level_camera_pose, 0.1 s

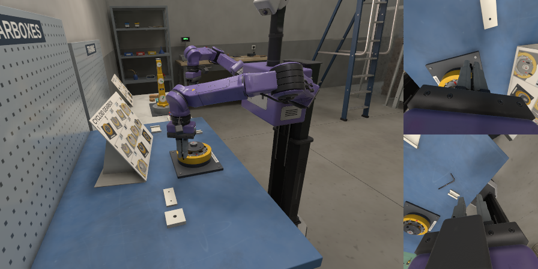R -53 311 1279, 0 100 0, 47 0 88, 26. L -83 405 737, -1 100 -1, -99 -1 17, 8. Base. Camera 514, -1 41 91, 100 3 0
R487578570500600500547500588026 L479601434499600499401499517008 B500500500

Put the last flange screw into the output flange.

L485599443499600500403499475000
